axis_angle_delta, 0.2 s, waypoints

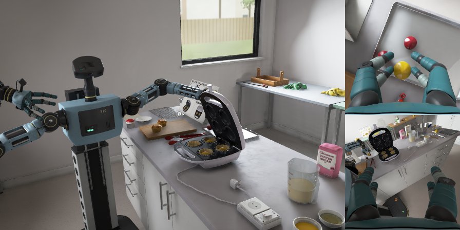R 318 -267 406, 45 79 -41, 79 -57 -22, 112, tips 19 -66 131, 19 66 131, -19 66 131, -19 -66 131. L 229 774 88, -9 49 -87, 98 19 0, 34, tips 19 25 131, 19 -25 131, -19 -27 132, -19 27 131. Base. Camera 1547 -449 700, -79 53 -30, 56 82 -5

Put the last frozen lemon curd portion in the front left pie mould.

right position: 0.0 0.0 0.0; rotation: 0.75 -0.63 -0.19 0.1
left position: 0.2 -5.3 3.2; rotation: 0.04 -0.07 -1.00 5.5; gripper: 3.4; thumb: 0.0 0.0 -0.1; index: 0.0 0.0 0.0; middle: 0.0 0.5 -0.1; ring: 0.0 -0.4 0.0
base: 0.0 0.0 0.0
